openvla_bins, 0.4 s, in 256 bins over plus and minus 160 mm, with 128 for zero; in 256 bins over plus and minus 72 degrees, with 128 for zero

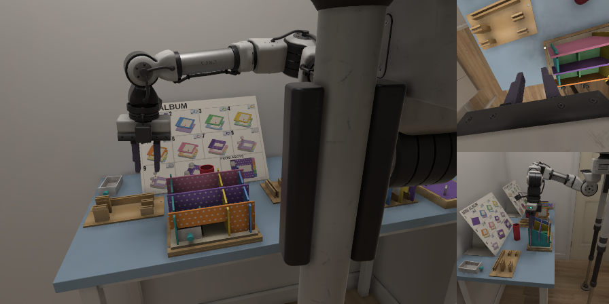R -190 34 690, -5 91 41, 99 -1 17, 32. Base. Camera 443, -5 -94 -34

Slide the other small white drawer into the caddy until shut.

62 128 193 135 128 139 74 128 128 128
